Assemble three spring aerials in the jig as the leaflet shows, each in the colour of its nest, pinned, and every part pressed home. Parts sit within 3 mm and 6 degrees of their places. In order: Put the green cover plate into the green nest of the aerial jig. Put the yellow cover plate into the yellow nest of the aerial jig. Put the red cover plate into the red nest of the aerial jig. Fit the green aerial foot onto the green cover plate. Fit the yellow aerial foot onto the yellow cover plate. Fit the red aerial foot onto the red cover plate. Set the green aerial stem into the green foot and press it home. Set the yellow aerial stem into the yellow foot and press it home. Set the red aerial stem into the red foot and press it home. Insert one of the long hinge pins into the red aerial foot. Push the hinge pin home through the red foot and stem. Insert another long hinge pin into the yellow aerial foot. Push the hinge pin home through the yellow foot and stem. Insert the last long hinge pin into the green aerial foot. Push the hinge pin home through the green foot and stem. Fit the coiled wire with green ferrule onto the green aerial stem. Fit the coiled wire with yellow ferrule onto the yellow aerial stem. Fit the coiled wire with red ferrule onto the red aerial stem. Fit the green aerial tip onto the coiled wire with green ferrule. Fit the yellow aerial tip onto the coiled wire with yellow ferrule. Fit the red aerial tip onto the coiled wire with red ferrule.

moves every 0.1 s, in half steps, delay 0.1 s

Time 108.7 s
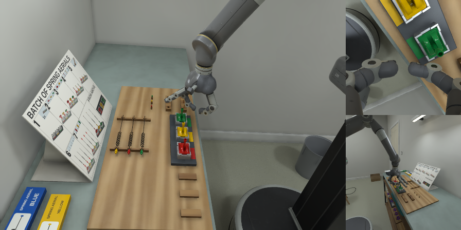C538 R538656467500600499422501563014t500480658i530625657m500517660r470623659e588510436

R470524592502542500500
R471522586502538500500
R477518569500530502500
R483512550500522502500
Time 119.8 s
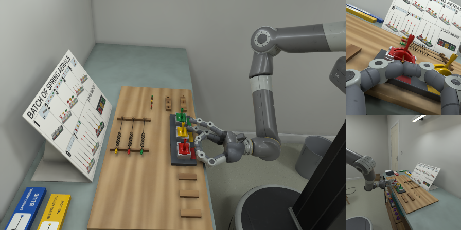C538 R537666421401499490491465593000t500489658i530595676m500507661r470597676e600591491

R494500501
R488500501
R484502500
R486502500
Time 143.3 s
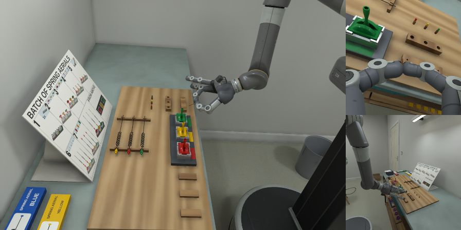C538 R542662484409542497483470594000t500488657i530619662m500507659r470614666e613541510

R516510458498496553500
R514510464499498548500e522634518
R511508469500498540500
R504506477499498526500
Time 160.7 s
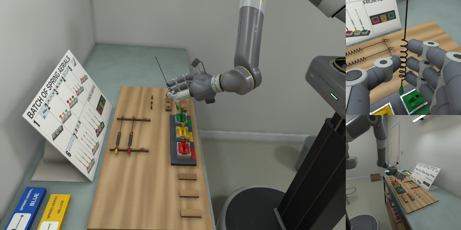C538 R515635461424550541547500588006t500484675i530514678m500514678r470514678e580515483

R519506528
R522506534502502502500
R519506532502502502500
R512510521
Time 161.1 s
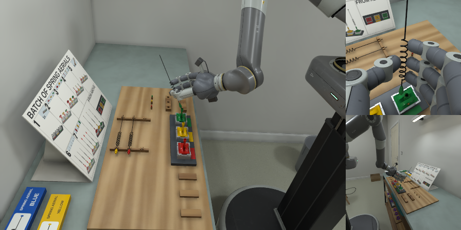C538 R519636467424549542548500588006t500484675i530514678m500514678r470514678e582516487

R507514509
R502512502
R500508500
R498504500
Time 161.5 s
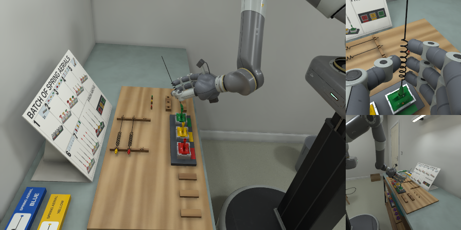C538 R520638469424549542548500588006t500484675i530514678m500514678r470514678e581519488

hold
R498502502
R498502502500500504500
R506500499507500513500
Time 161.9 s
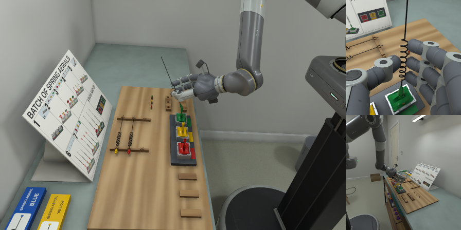C538 R519639469423548542548500587006t500484675i530514678m500514678r470514678e581520488

R513500495515500525500
R517500490517500530500
R519502488517500530500t500525488i500485494m500486494r500486495
R519504488518500532500
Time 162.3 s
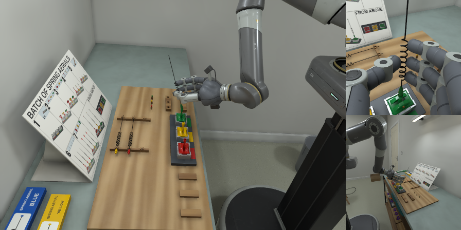C538 R523638467416528546548500588006t500484675i530514678m500514677r470513678e576537492

R519506488518500532500
R521508488517500530500
R519510488517500530500
R513506493512500521500
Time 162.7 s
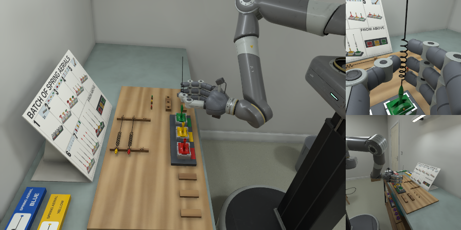C538 R527638465412503548548500588006t500484675i530514678m500514677r470514678e583568502

R508504497505500510500
hold
hold
hold
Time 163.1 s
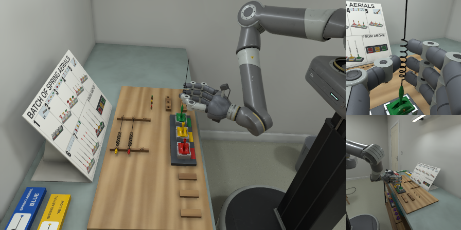C538 R528638464412498548548500588006t500484675i530514678m500514677r470514678e586574504

R498510500t500528486i500483493m500484493r500483493e506512503
R498514500t500530484i500482492m500482492r500482492e509516505
R502514502t500531483e504512502
R500514502
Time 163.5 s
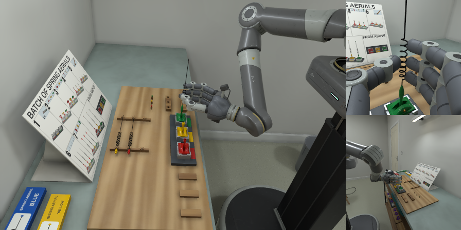C538 R528639464412497548548500588006t500484675i530514678m500514677r470514678e588575505

Rt500532482
hold
hold
R500516502
R500520502e506516501
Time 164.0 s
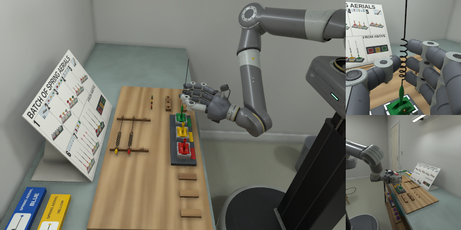C538 R528639464412497548548500588006t500484675i530514678m500514677r470514678e587575505

hold
hold
hold
R500510502t500525487i500487494m500487494r500486494
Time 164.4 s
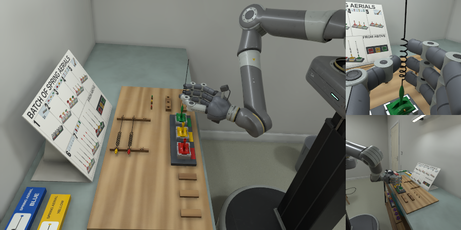C538 R528639464412497548548500588006t500484675i530514678m500514677r470514678e588576506

R500504502t500509496i500496498m500495498r500495498
R500502502t500499500i500501500m500501500r500501500
Rt500498500i500502500m500502500r500502500
Rt500497500i500503500m500503500r500503500
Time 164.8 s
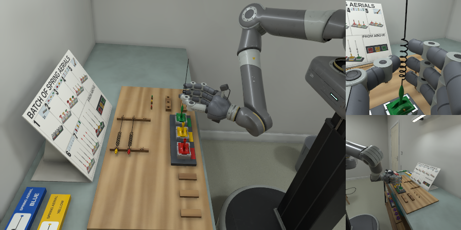C538 R528639464412498548548500588010t500482675i530516678m500516678r470516678e589576506

R502502498t500496500i500504500m500504500r500504500e509510505
R520500482498500496500t500493500i500506500m500506500r500507500e530532515
R538498462495500490500t500495500r500505500e544552519
R522496437485500473500e519526508
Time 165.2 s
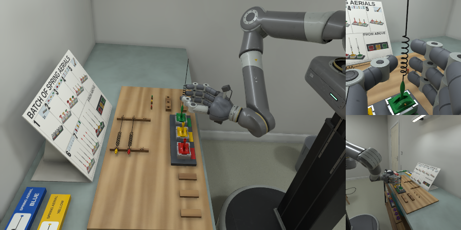C538 R532639460413503549549500587021t500477675i530521678m500521678r470521678e594582509

R488496425475500456500t500499501e475474489
R463502438473500451500t500499501e446418480
R454508463473500455500e456400487
R444512480471504457500e475404495
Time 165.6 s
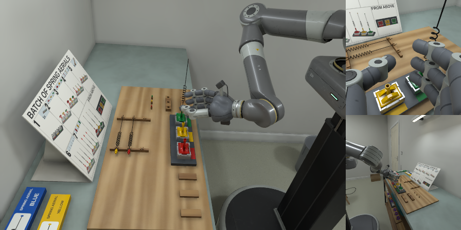C538 R526641448420540545549500587024t500475676i530522678m500522678r470522678e587571506

R431518491469514455500e481422492
R419520495465524453500e483452488
R417520497463534456500e480488482
R421520498464536460500e473508473
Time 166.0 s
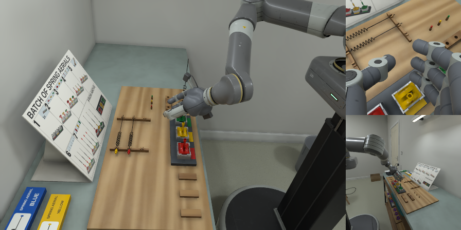C538 R510646446448573543565501576024t500475676i530523678m500522678r470522678e582561502

R425522494462536464500e471520469
R427522490460536466500e470524467
R428520488459536470500e470530463
R430520487457536474500e472540461
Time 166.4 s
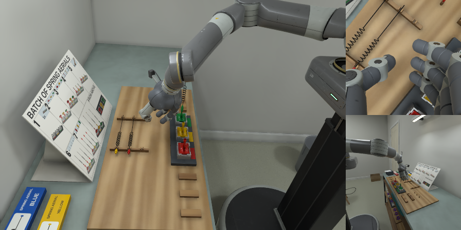C538 R495651443481594528584500555024t500475676i530523678m500522678r470522678e575566493

R432520487460536480500e471540457
R432524487462538484500e473538453
R430526485471538491500e466532441
R428526484483540496500e462522428
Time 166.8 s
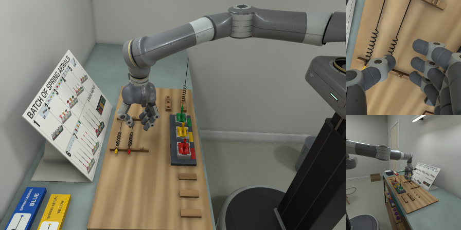C538 R480656439499600504596500529024t500475676i530523678m500522678r470522678e567573481

R430524483492540499500e459514418
R440522486498534500500e467512421
R457516491502526502500e475506436
R479510496
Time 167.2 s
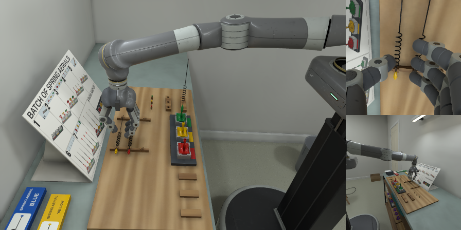C538 R467660434502600499600499504024t500475676i530523678m500522678r470522678e560576463

R494502501502504504500
hold
R500500504
hold
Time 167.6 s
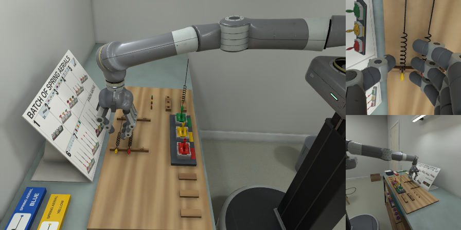C538 R466660435500600500600500502024t500475676i530523678m500522678r470522678e560576463

hold
hold
R502514500t500502500i500499500m500499500r500498500
R502528498t500503499
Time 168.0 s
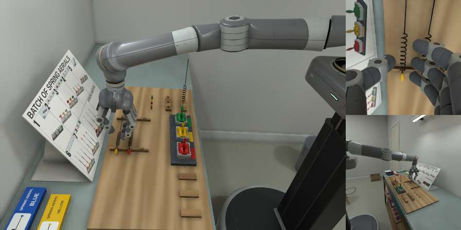C538 R466661435500600500600500502024t500475676i530522678m500522678r470522678e560576463

R502538498t500507498i500497499m500497499r500496499
R500536500t500503499i500499500m500499500r500499500
R500530500t500499500
R500522500
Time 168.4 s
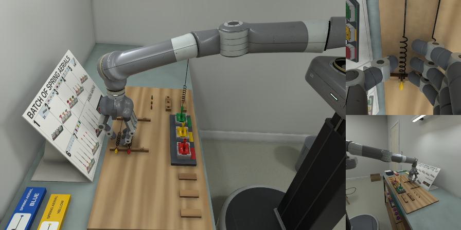C538 R466669434500600500600500502018t500479675i530521678m500521678r470520678e560580461

Rt500498501r500501500
R500502500
hold
hold
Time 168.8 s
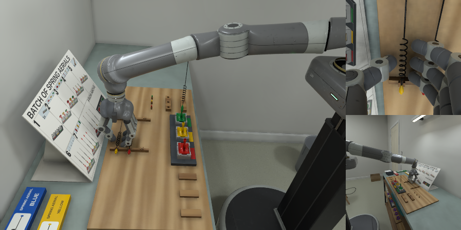C538 R466670434500600500600500502020t500477676i530521678m500521678r470520678e560580460

Rt500505500i500496500m500496500r500495500
hold
Rt500505500i500496500m500496500r500495500
Rt500505500i500496500m500496500r500495500
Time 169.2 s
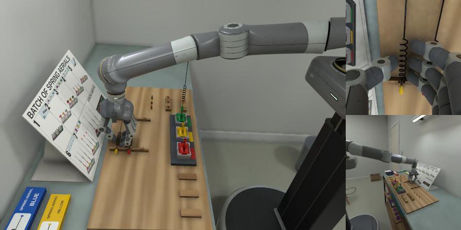C538 R466670434500600500600500502013t500481676i530517678m500517678r470516678e560580460

Rt500505500i500496500m500496500r500495500
Rt500500499i500496500m500496500r500500499
Rt500505498i500498500m500498500r500497499
Rt500516493i500493497m500494497r500492496
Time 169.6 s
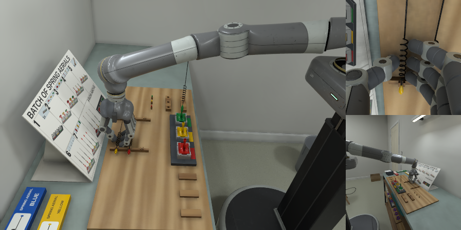C538 R466670434500600500600500502010t500482676i530515678m500515678r470515678e560580460

Rt500526488i500489495m500489495r500486495
Rt500528486i500486494m500487494r500485494
Rm500486494r500484494
Ri500486494
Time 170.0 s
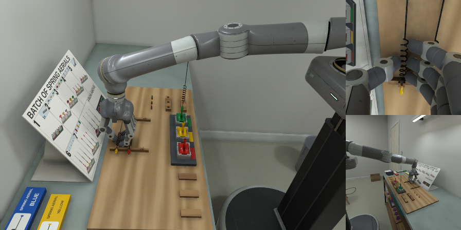C538 R466670434500600500600500502007t500484675i530514678m500514678r470514678e560580460

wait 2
R500490500
R502478500502500500500
R504456500502498500500
R508440501504496502500
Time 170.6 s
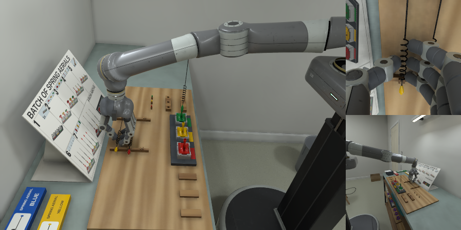C538 R467665434500600501600500503007t500484675i530514678m500514678r470514678e560578462

R520446502511488507500e516472553
R536464500519480510500
R542472500523478512500
R546472501524476514500
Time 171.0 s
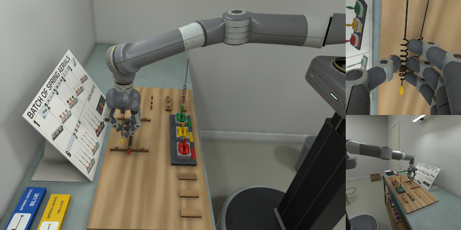C538 R473656435491599513599507516006t500484675i530514678m500514678r470514678e564571475

R555472502528470515500e524466552
R561472502532468517500e527466549
R566470499534466518500e522460540
R572468500538462520500e522452536
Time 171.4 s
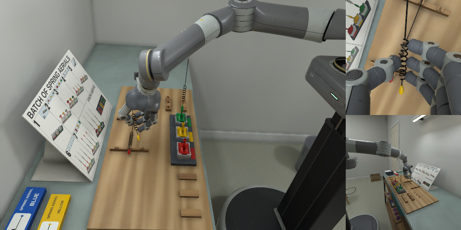C538 R485649436472591531590514541006t500484675i530514678m500514678r470514678e569563486

R577466504541460522500e521450530
R581462505543458524500e518452522
R583464505545456523500e516456516
R581464503545456523500e511460509
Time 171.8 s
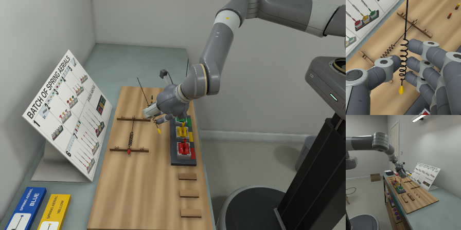C538 R503641437444571543569512572006t500484675i530514678m500514678r470514678e574552493

R571470505541462522500e504468500
R557474504532470517500e502476498
R539484504521480512500e502488500
R516494502511492505500
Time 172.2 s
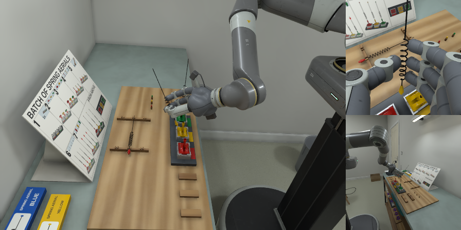C538 R515635439425552541549501587006t500484675i530514678m500514678r470514678e576547494

R502498500
hold
hold
Re495492490
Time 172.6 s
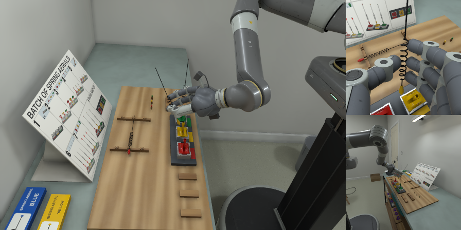C538 R515634439424551542548500588006t500484675i530514678m500514678r470514678e575547493

Re487462475
Re481442458
Re481436450
Re485440451
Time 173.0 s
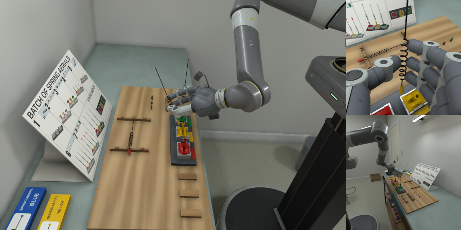C538 R515634439424550542548500588006t500484675i530514678m500514678r470514678e572536486

R500500500e487444449
Re488446447
Re490448445
Re492452443
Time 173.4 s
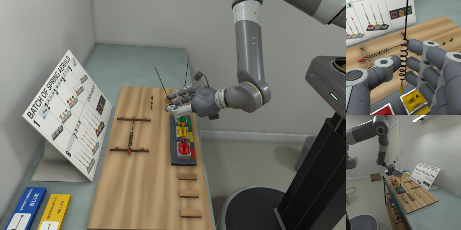C538 R515635439424550542548500588006t500484675i530514678m500514678r470514678e570525474

Re494454442
Re496458442
Re498462442
Re500462442
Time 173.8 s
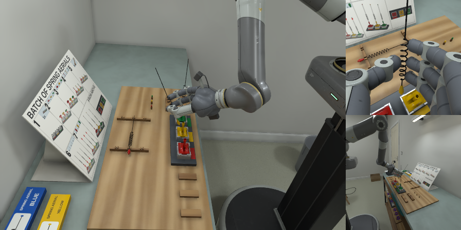C538 R515635439424550542548500588006t500484675i530514678m500514678r470514678e569515461

Re500466440
Re500470442
Re502474441
Re504476441
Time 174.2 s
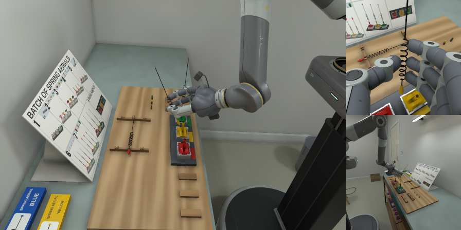C538 R515635439424551541548500588006t500484675i530514678m500514678r470514678e569509449

Re506478441
Rt500525487i500485493e506480443
Re508482443
Re508486443
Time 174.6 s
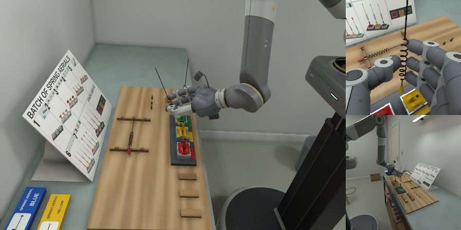C538 R515635439424551541548500588006t500484675i530514677m500514677r470514678e570504436

Re508488445
Re508490445
Re510492445
Re512494446
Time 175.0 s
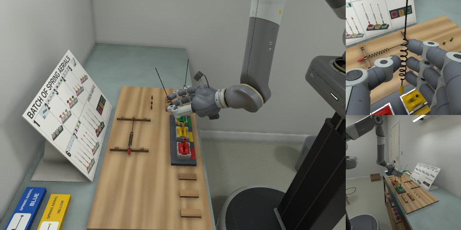C538 R515635439424551541548500588006t500484675i530514677m500514677r470514678e572502424

Re512496446
Re512496446
Re512498446
Re514500446
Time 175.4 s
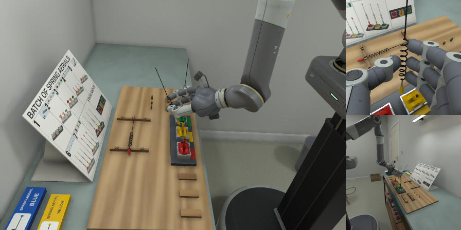C538 R515635439424551541548500588006t500484675i530514677m500514677r470514678e575501413

Re515502448
Re515504448
Re515506448
Re517508448
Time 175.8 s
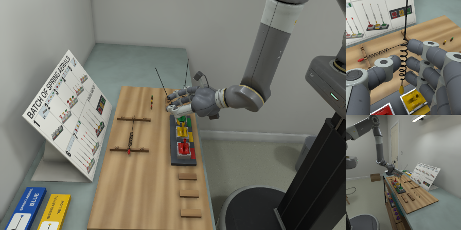C538 R515635439424551541548500588006t500484675i530514677m500514677r470514678e579502402

Re519510448
Re519512448
Re519512450
Re521514450
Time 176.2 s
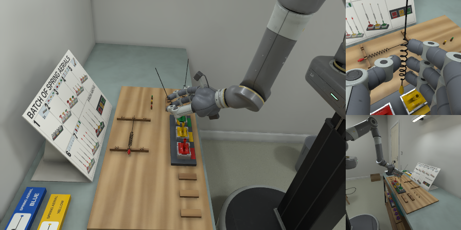C538 R515634439424551541548500588006t500484675i530514677m500514677r470514678e583504391

R507502509
R516504522
R520504534e489508507
R520506534
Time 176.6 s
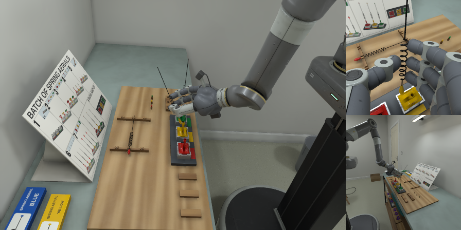C538 R518635443425551542548500588006t500484675i530514677m500514677r470514678e583506388

R514510523
R507514511498502502500
R502512504
R500508502500500500500
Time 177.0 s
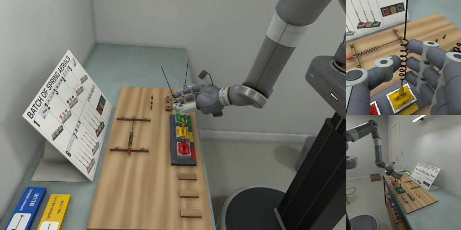C538 R520638446424550542549501587006t500484675i530514677m500514677r470514678e580508389

hold
R498502500
R498502500
R498502502
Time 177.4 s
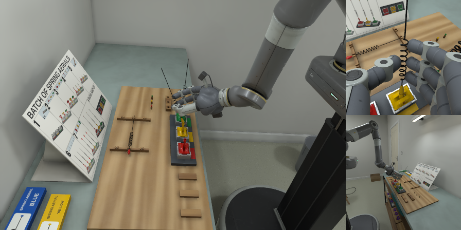C538 R520638446424551542549501587006t500484675i530514677m500514677r470514678e580509389

R502502500505500510500
R510500495512500521500
R517500488517500528500
R521502486518500532500
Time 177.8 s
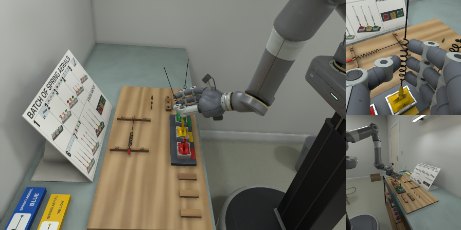C538 R522638445419538545549501587006t500484675i530515678m500514677r470514678e579519380

R521504488518500532500
R521506488519500532500e531618410
R521508486520500532500e545628411
R521510486518500532500
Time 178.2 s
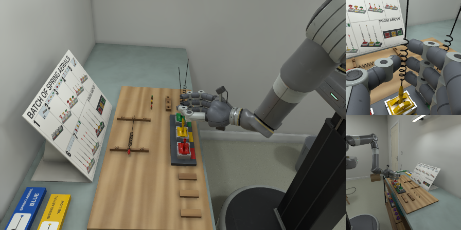C538 R526638443413513548548501588006t500484675i530514677m500514677r470514678e585542363

R515508492512500523500
hold
R502504500502500504500
hold
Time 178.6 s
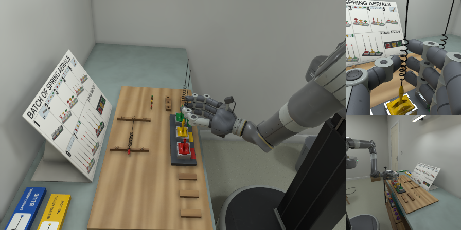C538 R528638442412501548548501588006t500484675i530514677m500514677r470514678e589553357

R500502498
hold
R498506500t500530484i500482492m500482492r500482492
R500512500r500481492
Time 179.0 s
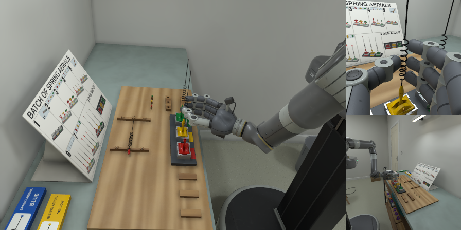C538 R528638442412500548548500588006t500484675i530514677m500514677r470514678e590554357

R500514500t500531483i500481492
R500514498
Rt500533481i500483493m500483493
R498514498498500498500
hold
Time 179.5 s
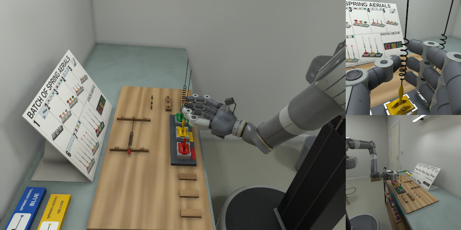C538 R528638442412500548548501588006t500485675i530515678m500514677r470514678e590554357

hold
R500518498
R500520498
hold
